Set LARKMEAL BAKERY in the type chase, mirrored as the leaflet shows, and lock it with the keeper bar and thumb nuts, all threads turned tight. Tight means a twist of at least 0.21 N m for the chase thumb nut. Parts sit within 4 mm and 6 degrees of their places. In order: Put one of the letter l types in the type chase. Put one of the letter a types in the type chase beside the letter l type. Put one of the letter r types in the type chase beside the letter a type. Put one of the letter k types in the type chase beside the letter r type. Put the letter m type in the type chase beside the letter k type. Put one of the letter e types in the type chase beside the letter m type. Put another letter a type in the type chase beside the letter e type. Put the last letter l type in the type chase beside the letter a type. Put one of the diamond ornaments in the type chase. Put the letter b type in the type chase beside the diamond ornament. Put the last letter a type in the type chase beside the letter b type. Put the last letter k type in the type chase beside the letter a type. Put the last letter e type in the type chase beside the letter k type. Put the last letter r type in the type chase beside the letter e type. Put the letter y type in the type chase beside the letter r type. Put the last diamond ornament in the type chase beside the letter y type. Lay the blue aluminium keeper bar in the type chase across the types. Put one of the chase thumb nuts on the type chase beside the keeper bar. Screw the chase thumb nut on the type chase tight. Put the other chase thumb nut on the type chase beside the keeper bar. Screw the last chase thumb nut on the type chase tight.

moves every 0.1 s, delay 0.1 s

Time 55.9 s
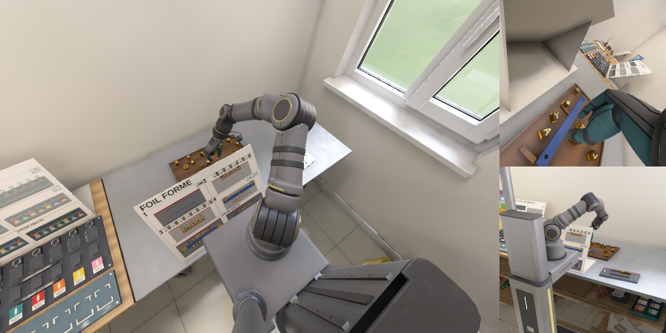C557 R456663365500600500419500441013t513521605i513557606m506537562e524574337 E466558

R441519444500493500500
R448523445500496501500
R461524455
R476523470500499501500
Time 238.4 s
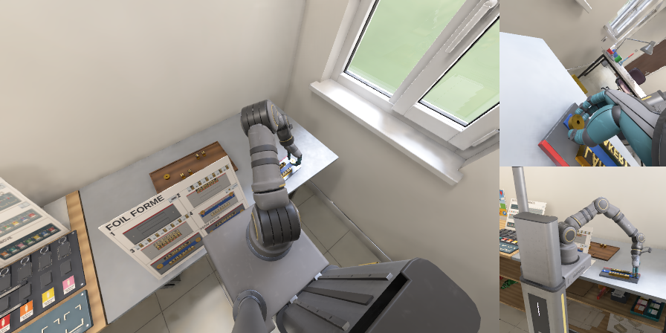C557 R552681376500600500570500429026t513520605i521558606m505559606e505582340 E466558

hold
Rm501502499
hold
hold
Ri500499500
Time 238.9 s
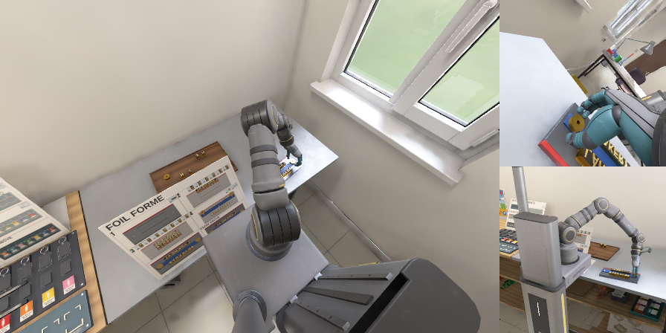C557 R552681376500600500570500429037t513514605i520564606m506564605e505582340 E466558

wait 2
R501499499500501500500
hold
R502499497500503500500
R503499497500504500500
R504499496500504500500
R505499497500503500500
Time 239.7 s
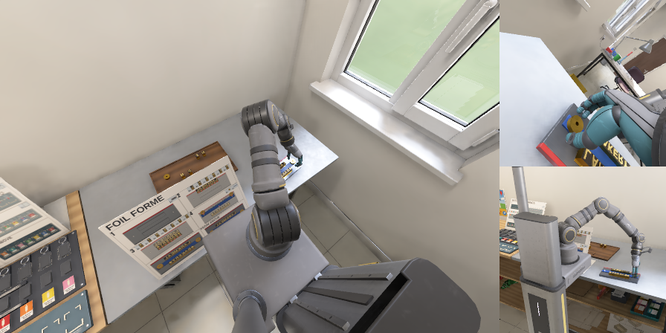C557 R552681375500600500568500427037t513514605i520564606m506564605e506582340 E466558

R508500499
R512500501
R516500500
R516500496t500503500
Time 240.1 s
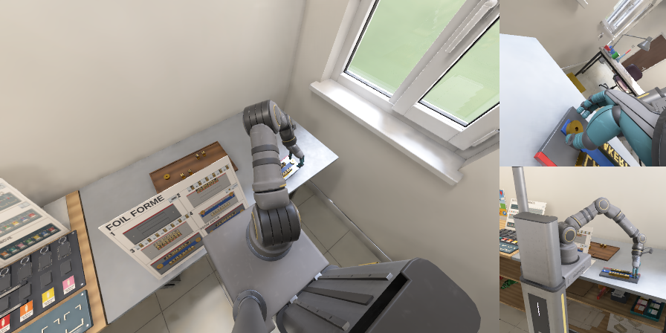C557 R555681375500600500567500425039t513512605i520564606m506564605e507582341 E466558

R514499490
R510500485t501507499
R504500482t499508499
R497500481500500500500t497509499
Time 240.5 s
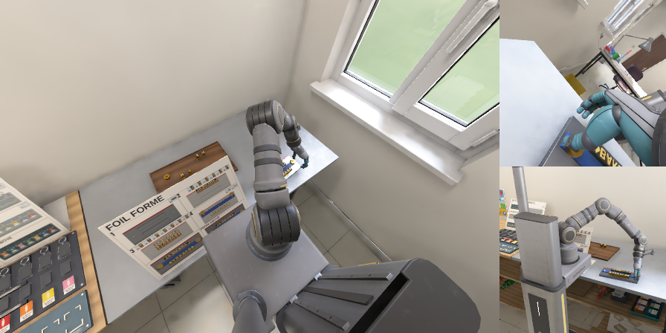C557 R560681372500600500566500425042t516509605i520564606m506564605e509582340 E466558

R489499485t494508499
R484500489t492504499
R481500498t493500500
R483500504t496498500
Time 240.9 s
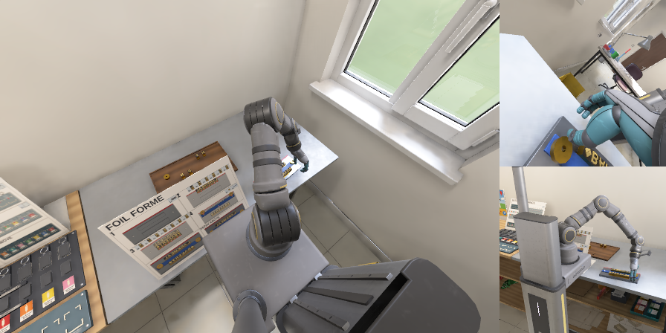C557 R558681367500600501566500425032t513520604i520564606m506564605e507579339 E466558

R486500511t498496501
R490500514t501495501
R497500517t502494501
R504500517t503494501
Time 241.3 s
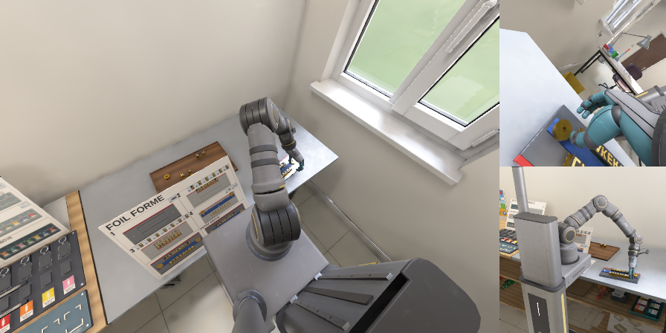C557 R553681370500600500566500425033t509519604i520564606m506564605e505579339 E466558

R511500514t504495501
R515500509t505498500
R517499502t505500500
R516500496t503502500
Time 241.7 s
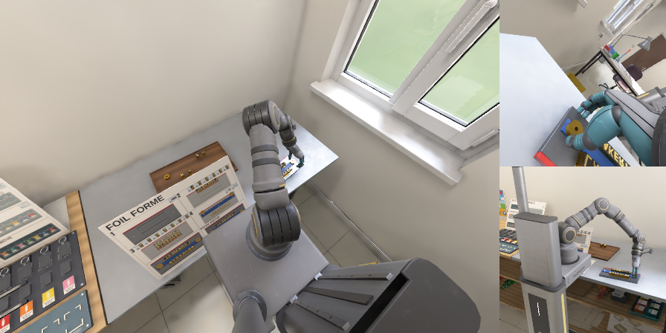C557 R555681375500600500566500425040t512511605i520564606m506564605e507582341 E466558

R513500490
R509500485t500504500
R503500482t499505500
R497500482t497506500
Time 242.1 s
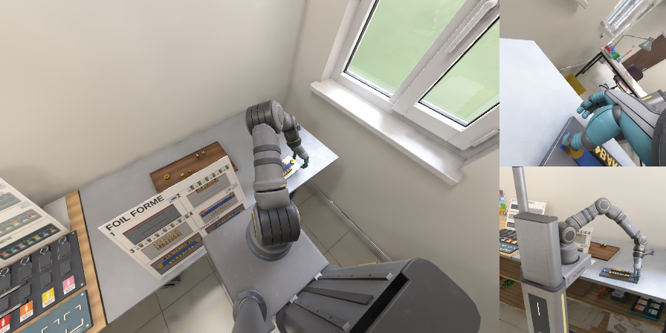C557 R560681372500600501566500425042t517510605i520564606m506564605e508582341 E466558

R489500485t494507499e496490495
R484500490
R481500498t490501499
R481500505t492497500
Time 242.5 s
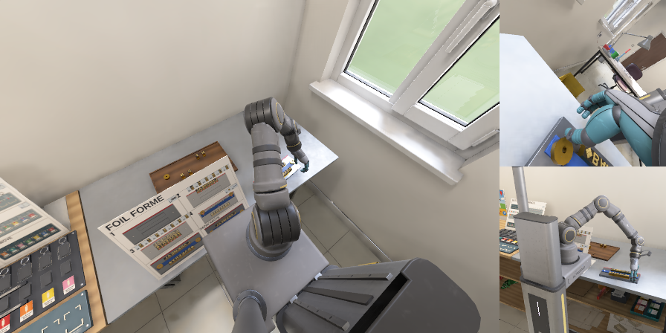C557 R558681367500600501566500425032t517520604i520564606m506564605e507579339 E466558

R484500511t493495500
R488500515t496492501
R496500517t499491501
R502500517t501491501
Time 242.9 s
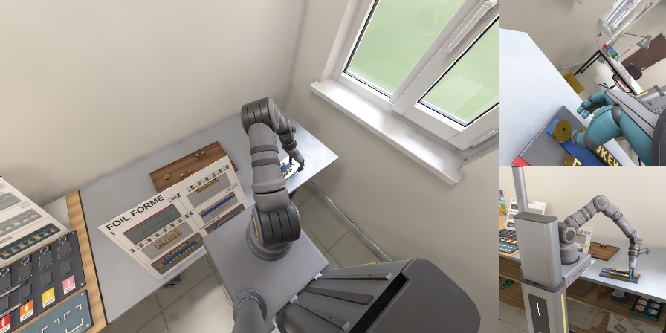C557 R553681370500600500566500425032t508520603i520564606m506564605e505579339 E466558

R510500514t503494501
R514500509t504497501
R516500502t504499501
R516500496t504501500
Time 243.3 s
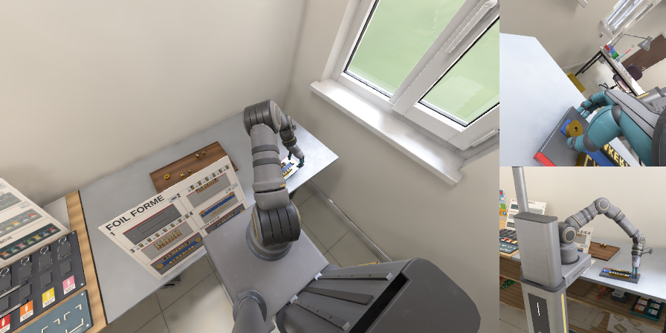C557 R555681374500600500566500425041t509510604i520564606m506564605e507582341 E466558

R513500490t503503500
R510500485t503506500
R503500482t502509500
R497499482t499511500
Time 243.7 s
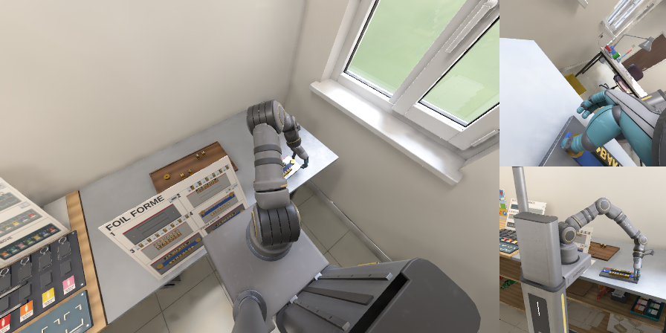C557 R559681372500600501566501425045t515506605i520564606m506564605e509582341 E466558

R490500485t495511499
R485500488t493510499
R480500495t490505499
R480500504t490501500
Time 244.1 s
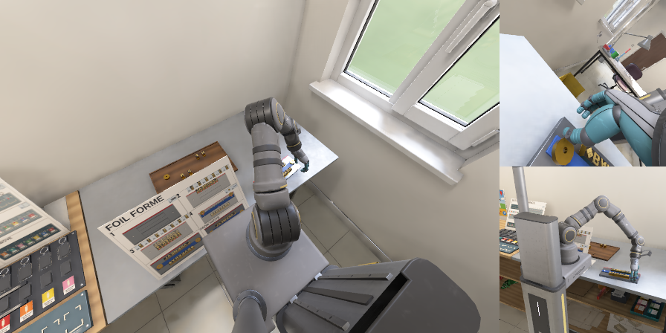C557 R558681368500600501566500425032t519519604i520564606m506564605e507579339 E466558

R484500511t491497500
R488500515t492493501
R496500517t496490501
R501501517t499489501
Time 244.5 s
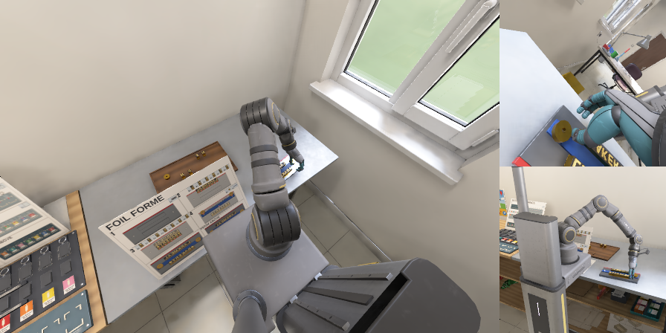C557 R553681370500600500566500425028t508524603i520564606m506564605e505579339 E466558

R504501512t502490501
Rt505493501
Rt506497501
R500499500t504501500
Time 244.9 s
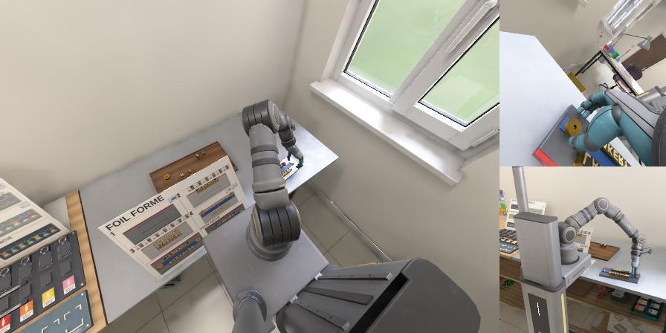C557 R553681374500600500566500425039t508512604i520564606m506564605e506582340 E466558

Rt503503500
R501499501
R505499502t501503500
R511499504t501503500
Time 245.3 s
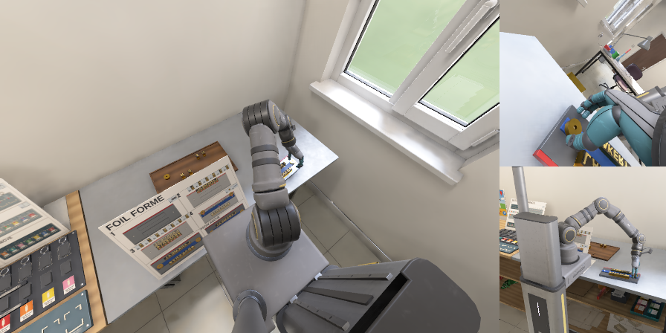C557 R554681374500600500566500425039t512512604i520564606m506564605e506582340 E466558

R516500501
R517500496t502504500
R514500490t501505500
R510499485t501506500
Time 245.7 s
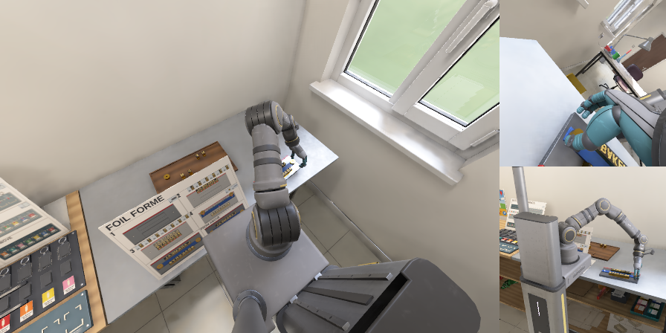C557 R558681374500600500566500425041t513511605i520564606m506564605e508583341 E466558

R503500482t500507500
R496500482t498507499
R489500485t495506499
R484500490t492503499
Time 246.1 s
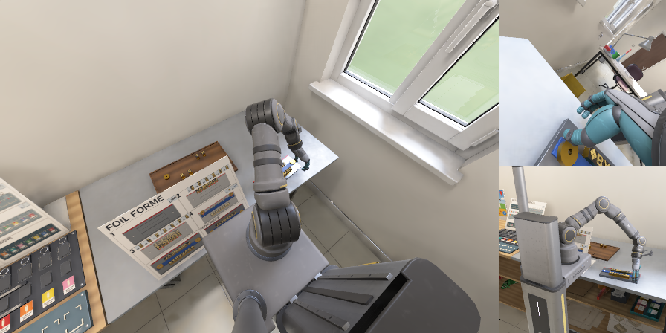C557 R559681369500600501566500425034t519518604i520564606m506564605e508580340 E466558

R482500498t493500500
R482500504t495497500
R485500511t496494501
R489500515t498492501
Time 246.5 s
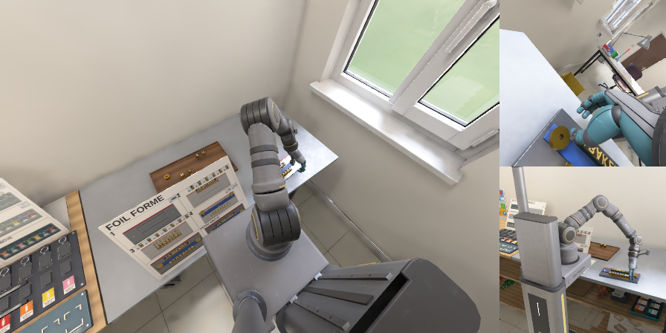C557 R554681368500600500566500425029t511523603i520564606m506564605e505579339 E466558

R497500517t500492501
R503500517t502493501
R510500513t504495501
R514500509t505497500
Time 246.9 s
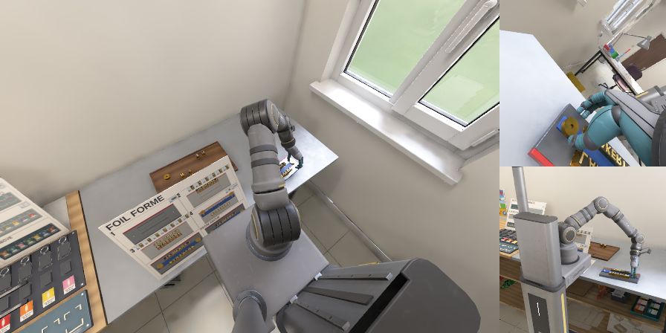C557 R553681373500600500566500425039t508513604i520564606m506564605e505581340 E466558

R517500502t504500500
R516500496t503502500
R513500490t501504500e508495499
R509499486t500505500
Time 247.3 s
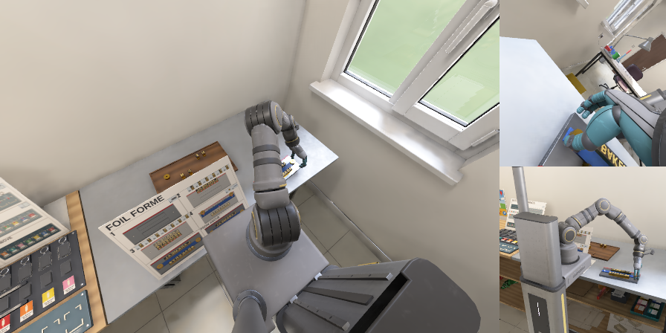C557 R558681374500600500566500425042t514509605i520564606m506564605e508583341 E466558

R503500483t499507499
R497500482t497508499
R490500484t494509499
R484500488
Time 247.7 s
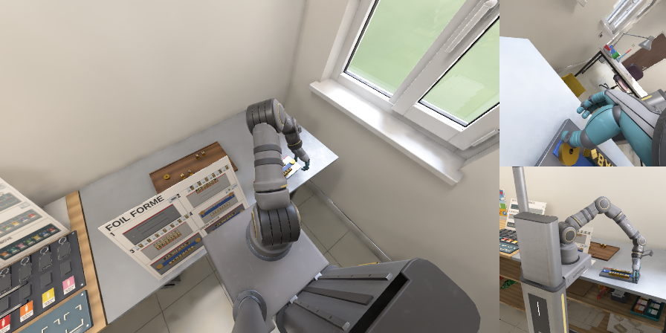C557 R560681369500600501566500425037t520515604i520564606m506564605e508580340 E466558

R481500497t490502500
R481500504t492498500
R485500511t495496500
R489500515t498494501
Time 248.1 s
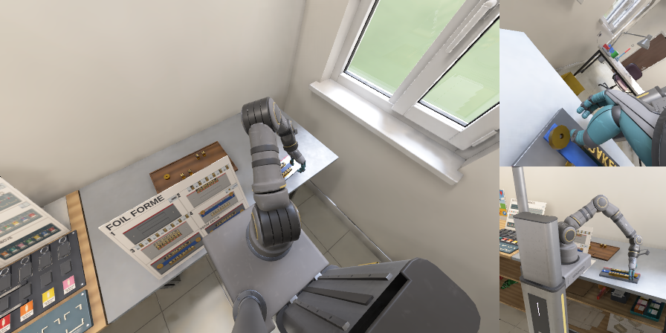C557 R554681368500600501566500425030t510521603i520564606m506564605e506579339 E466558

R497500516t502494501
R503500517
R510500513t504496501
R514500510500500500500t506498500
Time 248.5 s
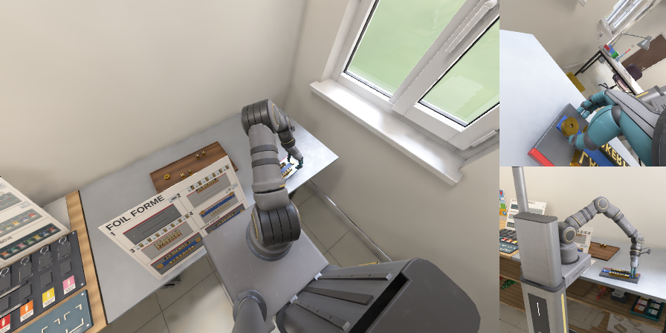C557 R553682373500600500566500425037t508514604i520564606m506564605e506581340 E466558

R517500502
R517500496t504501500
R514499490t503503500
R510499485t501504500
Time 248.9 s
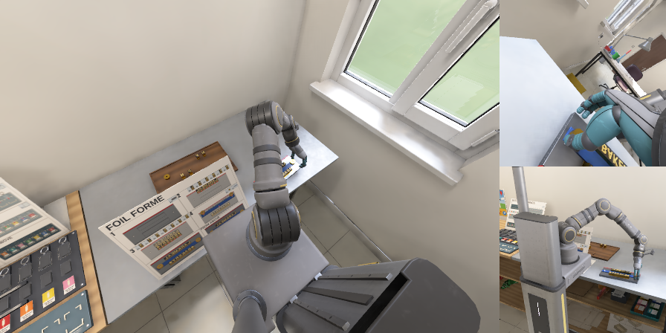C557 R558682374500600500566500425041t514510605i520564606m506564605e508583341 E466558

R503499483
R496500482t498507500
R489500485t495507499
R484500489
